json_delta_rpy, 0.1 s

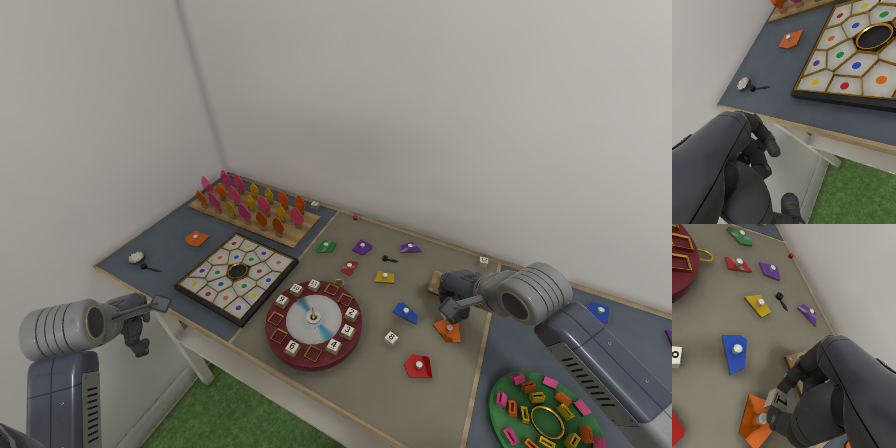R 508 -180 843, -1 0 -100, 93 37 -1, 6, tips 15 32 124, 15 62 125, 7 45 63, -10 43 56, -22 42 51. L 384 413 839, 0 0 -100, -86 -50 0, 25, tips 16 -19 106, 16 -75 107, 6 -44 74, -10 -40 66, -21 -39 60. Base. Camera 115 -14 1413, 74 12 -66, 14 -99 -2

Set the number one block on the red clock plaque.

{"right": {"position": {"x": 3.0, "y": 27.4, "z": 1.5}, "rotation": {"roll": 0.1, "pitch": -0.5, "yaw": 6.1}, "grip": 0.00}, "left": {"grip": 0.27}}
